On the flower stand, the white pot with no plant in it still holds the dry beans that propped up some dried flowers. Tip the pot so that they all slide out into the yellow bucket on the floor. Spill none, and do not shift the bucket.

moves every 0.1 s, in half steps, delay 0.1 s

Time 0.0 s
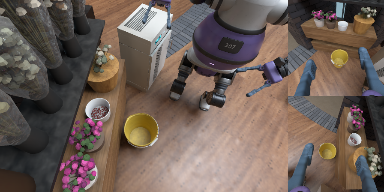C560 R519617408483570431402497520100e520586526 L613638346414550488471474592100e729652361

hold
R500504500 L500504500
R500514500e500514500 L500514500e500514500
R500528500e500530500 L500528500e499530499
R500540500e500542500 L500540500e500540500
R500550500e501540501 L500548500e503544503
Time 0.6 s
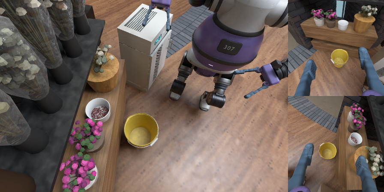C560 R519623408483570431402497520100e521591526 L613644346414550488471474592100e729657362

R500552500e501540501 L500552500e503546506
R500546500e500540500 L500546500e500544503
R500540500e500540500 L500540500e500540500
R500538500e500540500 L500538500e501538499
R500538500e500540500 L500538500e499538499
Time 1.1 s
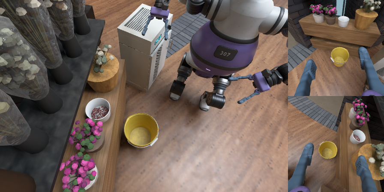C560 R519635408483570431402497520100e521603526 L613657346414550488471474592100e729669362

R500538500e500540500 L500538500e499540499
R500538500e499542499 L500538500e499540499
R500540500e500542500 L500540500e500540500
R500540500e500540500 L500540500e500540500
R500536500e500540500 L500536500e499538499
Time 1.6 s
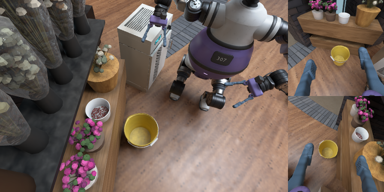C560 R519646408483570431402497520100e521614526 L613668346414550488472474592100e729680362

R500526500e499540499 L500526500e497532494
Re499524499 Le497518494
R500502500 L500502500
hold
hold
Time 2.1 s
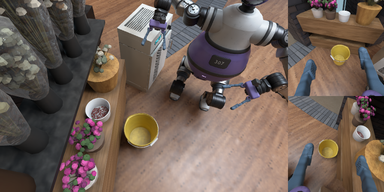C560 R519649408483570431402497520100e520619526 L613671346414550488472474592100e728685361

hold
R478510482500504500460
R455520463501508501460
R439530448503514503460
R431534439503518503500
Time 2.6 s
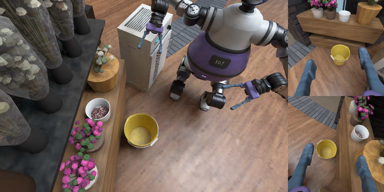C560 R509654399477571433404495528071e513620517 L613671346414550488471474592100e729685361

R430538432503520503468
R431540427503522503500
R435540426502522504500
R436542424502522504500
R438544423502522504500
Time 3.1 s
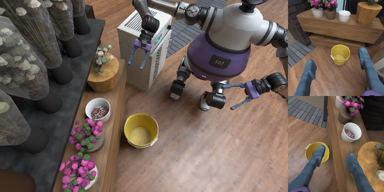C560 R492665381465572440410493544052e498638492 L613671346414550488471474592100e728685361

R441544423504522504500e482580396
R444544423504522504500e494570398
R445544421502522504500e502562404
R448550421502522504500
R448550421503520506500
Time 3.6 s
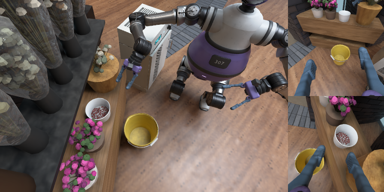C560 R477678360453573451421489560052e497657464 L613671346414550488471474592100e729685361

R449550423503520506500
R449552425502522504500
R451552432502520504500
R456548442502516504500
R462542456500510503500
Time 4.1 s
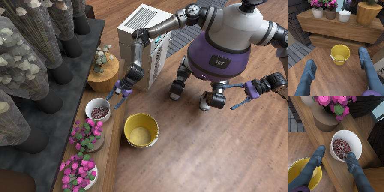C560 R463692341443573463434485573052e504665440 L613671346414550488471474592100e728685361

R468536470500506503500
R480520484
R493504493
hold
hold
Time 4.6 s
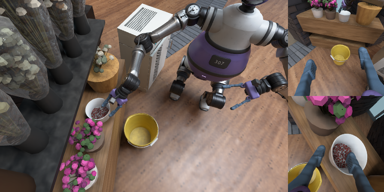C560 R459697337441573465436484575052e507665434 L613671346414550488471474592100e729685361

R494520495
R487542491499500499500
R484554488
R484554488
R487552488e512504481
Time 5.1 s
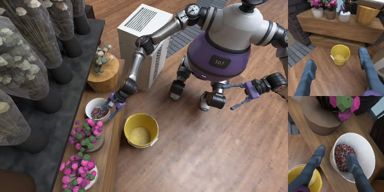C560 R456708334442573465436485575052e510668431 L613671346414550488471474592100e729685361

R487544491e508496483
R490532490e509498484
R493526493
R497514497
hold
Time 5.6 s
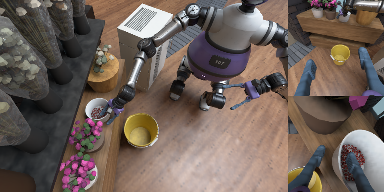C560 R453717332441573465436485575052e512668427 L613671346414550488471474592100e729685361

hold
R500500500500500500460
R500500500500500500460
R500500500500500500460
R500500500500500500460
R500500500500500500475
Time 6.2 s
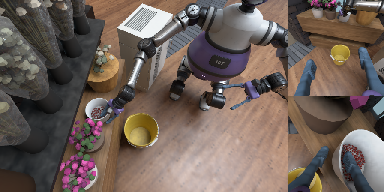C560 R453717332441573464436485575011e512668427 L613671346414550488471474592100e729685361

hold
R500498500
R499488499
R501474499
R511458500
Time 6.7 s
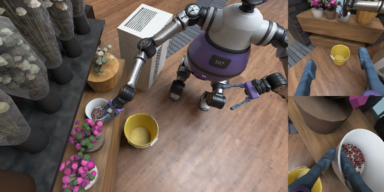C560 R453715332442573464436485575004e511667427 L613671346414550488471474592100e729685361

R520450499
R515466498
hold
hold
R500498500
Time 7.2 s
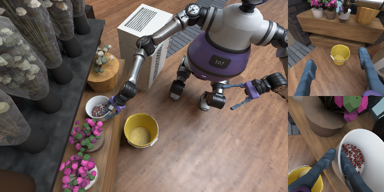C560 R456708332442573464436485575004e510666429 L613671346414550488471474592100e729685361

hold
hold
R531494499
R564492496
R588490494503502503500
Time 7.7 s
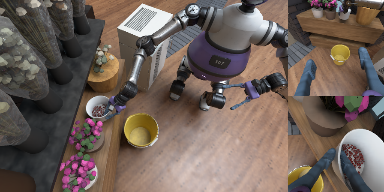C560 R463707331442573464436485575004e510667430 L613671346414550488471474592100e729685361

R600488492501504501500e504502496
R607494488501508501500e509494481
R607506488501510501500e512486470
R603526486500512500500e518486463
R596542488500514500500e527492457
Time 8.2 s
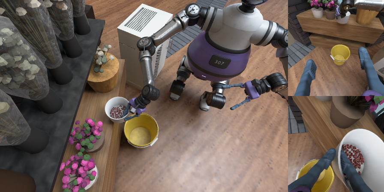C560 R488708329439573468441485579004e512666425 L613671346414550488471474592100e728685361

R589558487501512501500e535494451
R583568487501512499500e541502450
R577572487498512493500e542506457
R575572487492512488500e541518467
R563558488488512481500e529524486
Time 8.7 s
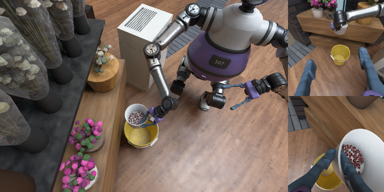C560 R512726325438574475451489586004e523667413 L613671346414550488471474592100e729685361

R556548490485510472500
R548538490482508470500
R541532491481506471500
R534532493479506472500
R531534493479506472500
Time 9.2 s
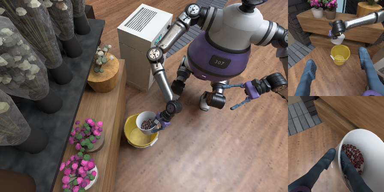C560 R526739322459584464460519590004e525675416 L613671346414550488471474592100e729685361

R528534493481506471500
R524534495479506472500
R513534498481504477500
R504530501484502479500
R499516501491502486500
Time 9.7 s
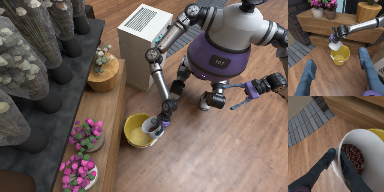C560 R531749321476584451471543586004e523682423 L613671346414550488471474592100e729685361

R499504501498500496500
hold
hold
hold
hold
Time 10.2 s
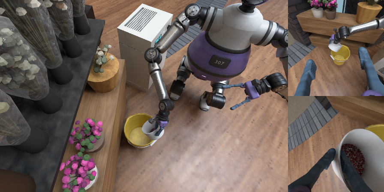C560 R531750321480583448473546585004e523682424 L613671346414550488471474592100e729685361

hold
hold
R493496504493502490500
R485494508484506479500
R479496511481506474500
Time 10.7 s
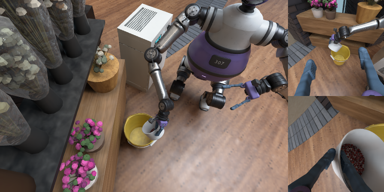C560 R529750322485581444479553582004e521683428 L613671346414550488471474592100e729685361

R478498512478506474500
R476502514478506474500
R475504515478506474500e479504543
R472504518476508475500e480504542
R474506519476508475500
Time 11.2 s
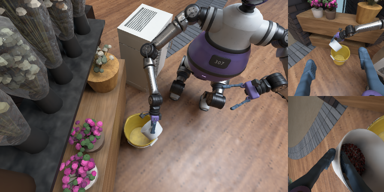C560 R523750325499570429497571570004e515685440 L613671346414550488471474592100e728685361

R475506521478506477500
R475504521479506478500
R478502521479506478500
R478502521480506481500
R475500521481506482500
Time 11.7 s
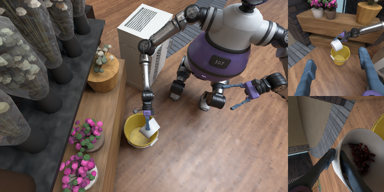C560 R517752330507553415518583553004e511683447 L613671346414550488471474592100e728685361

R475498521481504482500
R478496521481504482500
R482494522481504482500
R484494520481504482500
R481494520480504484500
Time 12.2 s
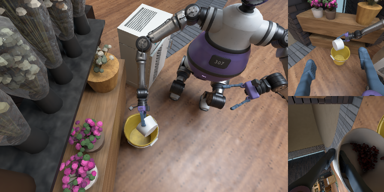C560 R511752336510535407534587536004e508678446 L613671346414550488471474592100e728685361

R482496522480506484500
R484498523480506484500
R482498522480504484500
R482500522481504485500
R484502523481506485500
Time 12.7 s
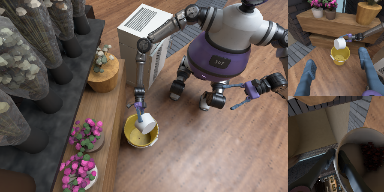C560 R505751342510515402549585518004e510683448 L613671346414550488471474592100e728685361

R484504523480506484500
R485506522480504484500
R485506522480504484500
R484506520478504485500
R487506520481502488500
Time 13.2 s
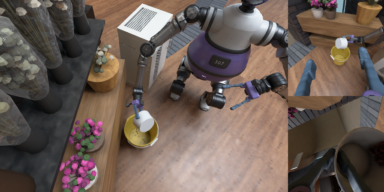C560 R501753349506495400561579500004e518692446 L613671346414550488471474592100e728685361

R493504513488500492500
R497500503
hold
hold
hold
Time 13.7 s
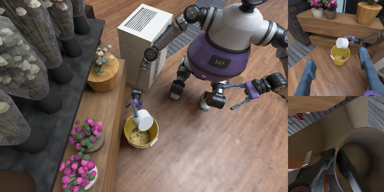C560 R500754351506488401565576494004e522695444 L613671346414550488471474592100e728685361

hold
hold
hold
hold
hold
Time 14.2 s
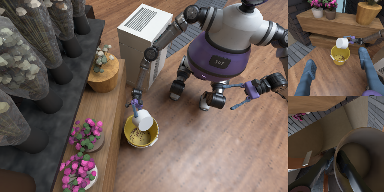C560 R500754351506488401565576494004e522695444 L613671346414550488471474592100e728685361

hold
R504478496507500504500
R508458491514500508500
R509446487519498512500
R509448481525496518500
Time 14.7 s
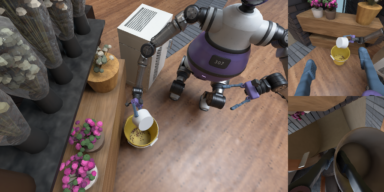C560 R501747349506498400560580502004e511685452 L613671346414550488471474592100e729685361

R506448479528496520500
R506450479529496522500
R503454479529494522500
R501456479529494522500
R501456479528494523500
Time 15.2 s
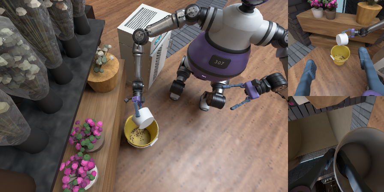C560 R502735343507525403543587525004e501668458 L613671346414550488471474592100e728685361

R501458479526492522500
R498460479528492520500
R496464480528494523500
R498464482526492525500
R497468483525490523500
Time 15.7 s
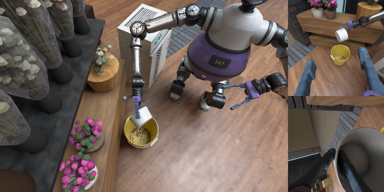C560 R502725338505551414521584551004e498660456 L613671346414550488471474592100e728685361

R497466483525490523500
R497468486526490525500
R495470487526490525500
R494472486525490526500
R492472488522490526500
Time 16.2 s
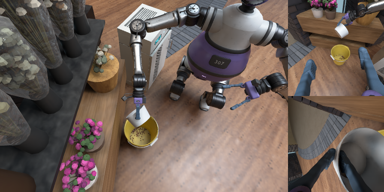C560 R500717333499571429496570571004e498653448 L613671346414550488471474592100e728685361

R491472489522488526500
R488474492524488527500
R488476492524488527500
R488476492521490528500
R484476493519490529500
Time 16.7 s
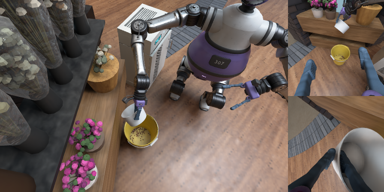C560 R497710331485583445472549582004e501647438 L613671346414550488471474592100e728685361

R481476496519488529500
R479478497519488529500
R476482497518490530500
R472484498517490532500
R466486501517488532500
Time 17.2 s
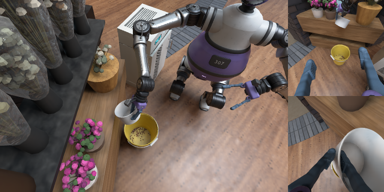C560 R492704329467584458452523585004e504643431 L613671346414550488471474592100e728685361

R459492503517488532500
R453500503517488532500
R444506505515488531500e508494483
R435512508512488528500
R430512508509488525500
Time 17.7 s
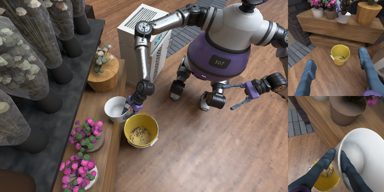C560 R478704330447577465440495580004e505641427 L613671346414550488471474592100e729684361

R423516510506490517500
R414518507503494508500
R422524507
R444534505
R468538503
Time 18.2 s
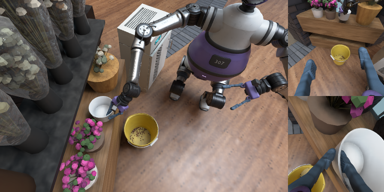C560 R457711332442573464435486575004e506647426 L613671346414550488471474592100e729685361

R485534502
R497522500
hold
R500504500
hold
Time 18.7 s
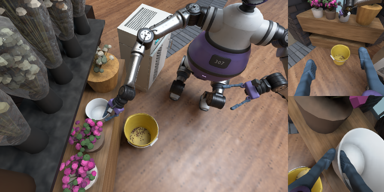C560 R454717333442573464436485575004e508650424 L613671346414550488471474592100e729685361

hold
R500504500501498501540
R500504500501498501540
R501504501500500500540
R501500499499502501535
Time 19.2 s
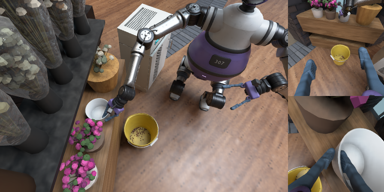C560 R454717333442573464435485574030e508650425 L613671346414550488471474592100e729685362

R500498500
R500500500500500500500
R504484504
R513458509
R525438518
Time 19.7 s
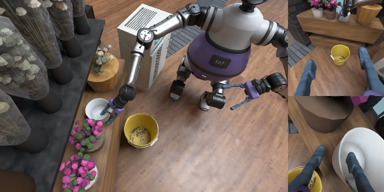C560 R455715333441573464435485575052e506647427 L613671346414550488471474592100e729685362

R540428521e473454541
R556434522500500500537e477454542
R574448523
R583466520501500499540
R584480515501500499524
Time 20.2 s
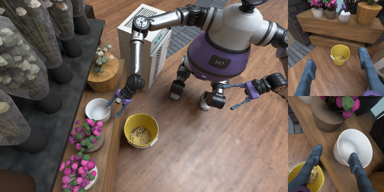C560 R470698339441572464435485575090e501638437 L613671346414550488472474592100e728685361

R578490513
R568496512
R547500508
R521502503
R506502500
